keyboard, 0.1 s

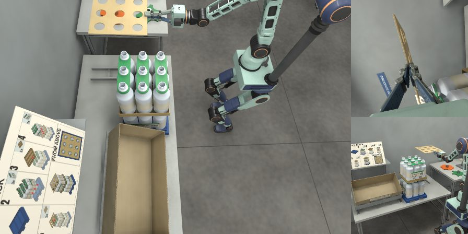R -71 763 897, -100 -1 -6, -1 100 0, 3. Base. Camera 1941, 8 91 41, 100 -9 0

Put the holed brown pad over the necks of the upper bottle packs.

> d10 f2 s21 x3
